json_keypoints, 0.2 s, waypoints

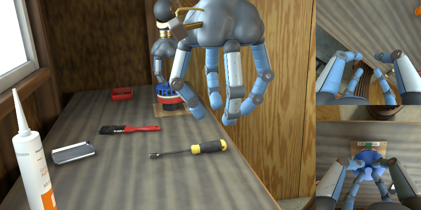R 625 -315 1069, 0 0 -100, 77 63 0, 36, tips 0 -29 178, 27 0 177, 0 27 177, -27 0 177. L 683 409 1204, 0 0 -100, 99 -12 0, 56, tips 0 38 179, 37 0 179, 0 -38 179, -38 0 179. Base. Camera 863 868 1383, -14 -94 -32, -98 18 -9
{"right": {"points": [624.2, -315.5, 1188.9, 603.0, -332.7, 1068.8, 646.1, -297.3, 1069.0], "thumb": [0.0, -28.5, 177.9], "index": [27.4, 0.3, 177.2], "middle": [-0.4, 26.8, 177.4], "ring": [-27.1, 0.3, 177.3]}, "left": {"points": [683.0, 409.5, 1324.5, 720.6, 404.5, 1204.4, 645.1, 413.5, 1204.5], "thumb": [0.0, 37.7, 178.6], "index": [37.4, -0.2, 178.7], "middle": [0.1, -37.9, 179.1], "ring": [-37.6, 0.2, 178.8]}, "base": [0.0, 0.0, 0.000]}

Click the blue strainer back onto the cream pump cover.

{"right": {"points": [623.3, -315.8, 1210.1, 597.9, -336.6, 1090.0, 649.5, -294.3, 1090.3], "thumb": [0.0, -34.5, 178.9], "index": [34.4, 0.3, 179.2], "middle": [-0.4, 33.8, 179.4], "ring": [-34.1, 0.3, 179.3]}, "left": {"points": [682.6, 410.1, 1324.6, 720.3, 404.9, 1204.6, 644.7, 413.9, 1204.6], "thumb": [0.0, 37.8, 178.5], "index": [37.7, -0.2, 178.8], "middle": [0.1, -38.0, 179.2], "ring": [-37.6, 0.3, 178.9]}, "base": [0.0, 0.1, 0.000]}
